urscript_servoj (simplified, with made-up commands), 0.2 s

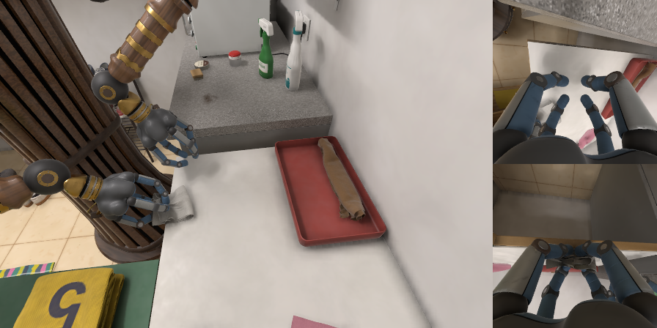R joints 92 70 -140 145 8 -48 1, 443 -189 836, 57 37 -73, 5 87 48, 14, tips 0 -18 176, 15 -1 174, 0 16 174, -14 0 174. L joints -2 104 -128 133 61 -80 42, 448 -15 897, 47 17 -87, 11 96 25, 41, tips 0 31 179, 30 0 179, 0 -30 179, -31 0 179. Torso joints 340. Base. Camera 834 -444 1419, -26 62 -74, 94 33 -5
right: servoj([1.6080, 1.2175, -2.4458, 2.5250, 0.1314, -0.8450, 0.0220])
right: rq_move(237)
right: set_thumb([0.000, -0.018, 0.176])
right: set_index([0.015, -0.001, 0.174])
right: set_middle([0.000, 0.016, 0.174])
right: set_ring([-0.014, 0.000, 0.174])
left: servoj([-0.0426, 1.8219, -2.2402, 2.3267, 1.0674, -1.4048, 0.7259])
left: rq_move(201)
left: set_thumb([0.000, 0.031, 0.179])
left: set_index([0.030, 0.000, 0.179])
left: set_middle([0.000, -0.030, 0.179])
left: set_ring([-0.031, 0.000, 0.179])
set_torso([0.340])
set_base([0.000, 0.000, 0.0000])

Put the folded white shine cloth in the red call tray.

right: rq_move(255)
right: set_thumb([0.000, -0.014, 0.174])
right: set_index([0.010, 0.000, 0.172])
right: set_middle([0.000, 0.010, 0.172])
right: set_ring([-0.008, 0.000, 0.173])
left: set_thumb([0.000, 0.031, 0.180])
set_base([0.000, 0.000, -0.0004])
